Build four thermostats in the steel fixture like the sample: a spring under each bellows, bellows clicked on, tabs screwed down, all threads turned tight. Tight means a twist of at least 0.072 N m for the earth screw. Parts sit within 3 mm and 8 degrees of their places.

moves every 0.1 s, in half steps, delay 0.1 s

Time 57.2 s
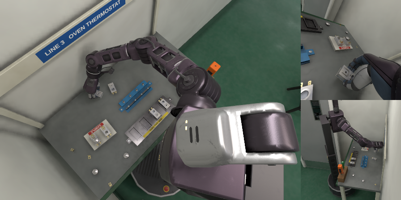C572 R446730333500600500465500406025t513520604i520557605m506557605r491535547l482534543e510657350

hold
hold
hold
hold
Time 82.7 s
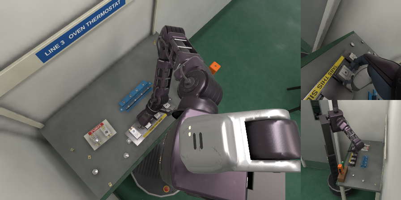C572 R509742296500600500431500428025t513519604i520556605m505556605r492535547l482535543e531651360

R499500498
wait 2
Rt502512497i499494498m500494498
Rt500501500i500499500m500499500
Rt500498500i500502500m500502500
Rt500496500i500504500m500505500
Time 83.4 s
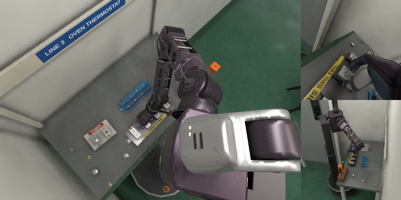C572 R509742297500600500431500428026t513518605i520557605m506556605r492535547l482535543e531651360

Rt500491500i500511500m500512500r500500501l500500501
Rt500490500i500513500m500513500r500500503l501497503
Rt500494500i500509500m500509500r500499503l500499503
Rm500503500r500499506l501498503
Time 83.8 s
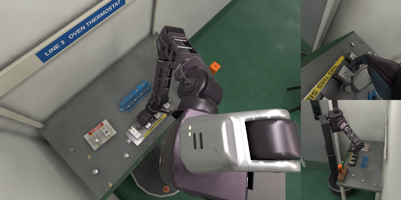C572 R509742297500600500431500428044t513510605i520566605m506567605r492535549l482535544e531651360

Rt500501500r500499504l500500504
Rr500500504
Rr500500502
Rl500500502
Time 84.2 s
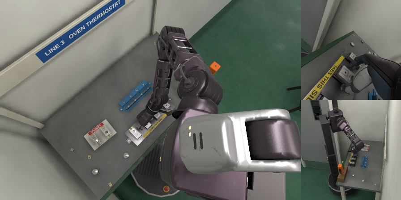C572 R509742297500600500431500428049t513509605i520570605m506570605r492534555l482533549e531651360

R499492498
R499476498
R491466509
R477462522
R459468539
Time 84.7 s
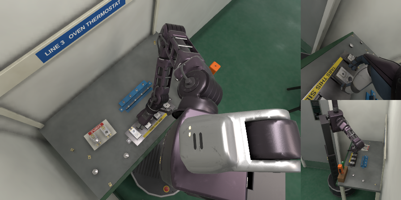C572 R509738297500600500431500428049t513509605i520570605m506570605r492534555l482533550e532648362

R442476554
R427486570
R418492579
R420500580
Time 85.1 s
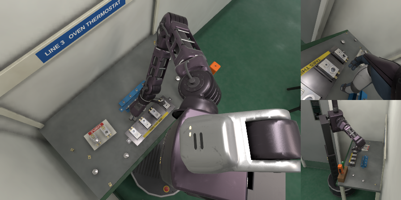C572 R498733308500600500431500428049t513509605i520570605m506570605r492534555l482533550e530639365

R422506574
R437512559
R457516540
R477518522
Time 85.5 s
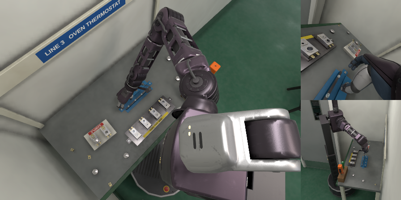C572 R484734322500600500431500428049t513509605i520570605m506570605r492534555l482533550e526636365

R489516510
R495512503
R497508499
hold
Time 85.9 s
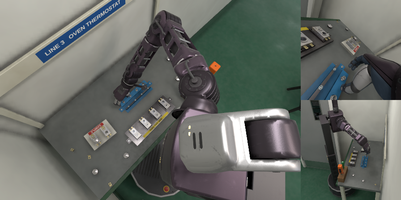C572 R480737327500600500431500428049t513509605i520570605m506570605r492534555l482533550e524638364

hold
R501500497
hold
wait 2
R500512500500502500500t500511500i500489500m500489500
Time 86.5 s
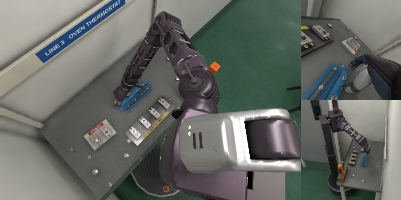C572 R480738327500600500431500428049t513509605i520570605m506570605r492534555l482533550e525639364

R500524500t500505500i500497500m500497500
R502526499t500503500i500497500m500496500
R502518499t500504500i500495500m500495500
R501512497i500495500m500495500
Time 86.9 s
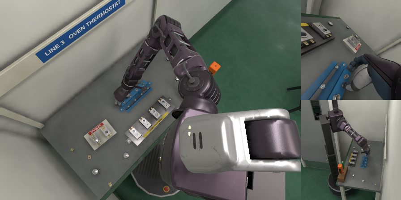C572 R480741327500600500430500428037t513515605i520564605m506564605r492534555l482533550e525643363

R501508497i500494500m500495500
Rt500507499i500496499m500496499
Rt501514497i499493499m499493498r500500498l500500498
Rt500501500i500499500m499500500r500500501l501500500
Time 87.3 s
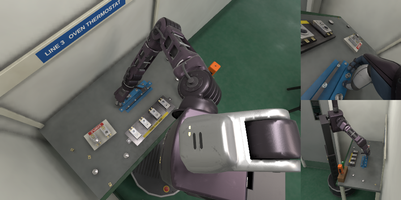C572 R480744327500600500430500429027t513519605i520559605m506559605r492534555l482533550e525644362

Ri500502500r500500501
Rm500504501l500500501
Rt500503500i500496500m501496500
Rt500505500i500496500
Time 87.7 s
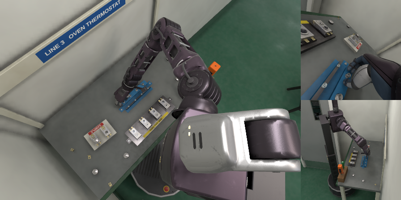C572 R480744327500600500430500429024t513522605i520558605m505558605r492534556l483533550e525644362

Rt500506500
Rt500505500i500496500m500495500
Rt500505500m500495500
Rt500505500i500496500m500495500
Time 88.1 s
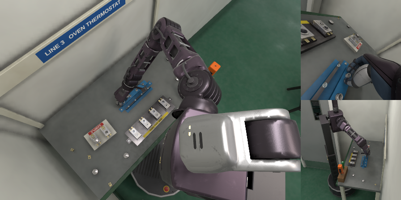C572 R480744327500600500430500429014t513526605i520554605m506553605r492534556l482533550e525644362

Rt500505500i500496500m500495500
Ri500496500m500495500
Rt500501499i500496500m499500500
Ri500495500
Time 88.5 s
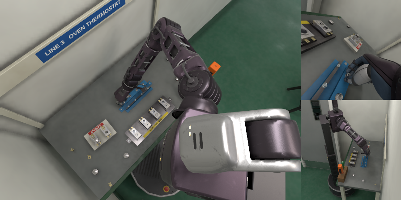C572 R480744327500600500430500429007t513529605i520549605m506548606r492534556l482533550e525644362

Rt500508498i500499499m500496498r500500499
Rt500509498m500495498r500500498l500500498
R499492498t500508498r500500497
R499476498
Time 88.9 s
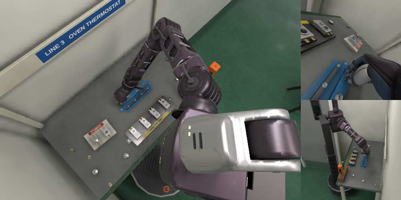C572 R480744327500600500430500429005t513530605i520548605m506548606r492534555l482533550e525644362

R503462488i499498500r500500498l501500498
R510456469t500506499r500501498
R519458447
R528464423t500506498l500501499
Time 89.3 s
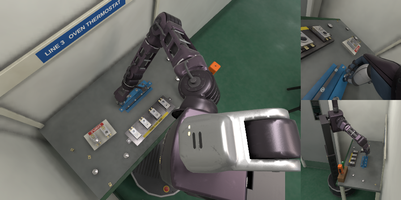C572 R481738325500600500430500429005t513531605i520548605m505548606r492534552l482533547e525639364

R535472401t500507498m500495498r500500499e476494496
R540476388i500497499l500501499e477516489
R540482384r500500499l500500499e485538483
R542490387
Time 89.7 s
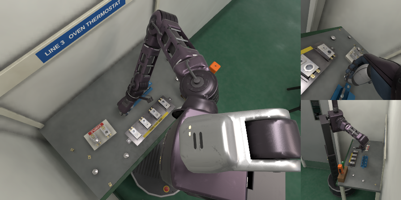C572 R487731306500600500430500429005t513531605i520548605m505548606r492534551l482534546e521638364

R533500407
R524512433
R514518460
R507520481
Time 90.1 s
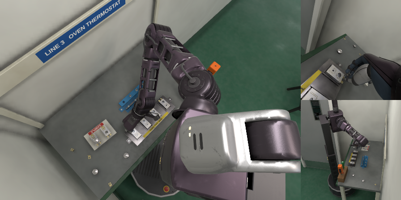C572 R494731287500600500430500429005t513531605i520548605m506548606r492535550l482534545e517648358

R501516493
R501510497
R499504498
R499502498
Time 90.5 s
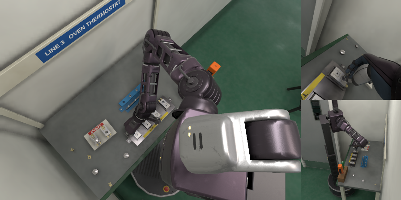C572 R495734285500600500430500429005t513531605i520548605m506548606r492535550l482534545e517651356

hold
hold
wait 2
R500506500505500496500
R499512503507500492500
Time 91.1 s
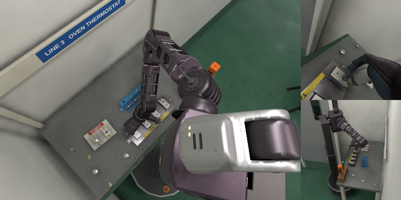C572 R495735285500600500430500429005t513531605i520548605m506548606r492535550l482534545e517652356

R499514503
R500514500
R502512499
R501508497
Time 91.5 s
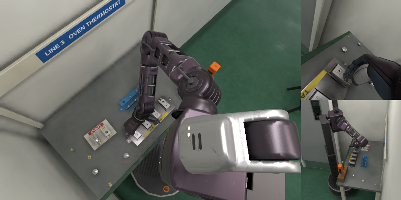C572 R495738286504600503430505429005t513531605i520548605m506548606r492535550l482534545e515652355

R499504498
hold
hold
hold
Rt500506498i499498499m500497499
